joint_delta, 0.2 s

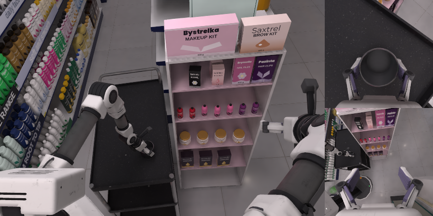R joints 169 10 82 23 -61 129, 589 -224 1558, 47 45 -76, 66 -75 -4, 96. L joints 104 22 105 -18 22 -15, 529 358 886, 37 -7 -93, -17 -98 0, 80. Torso joints 838. Camera 138 -306 2107, 41 50 -76, 69 -72 -10

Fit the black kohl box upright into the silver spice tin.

R500501500500500500500 L509481521524513494490
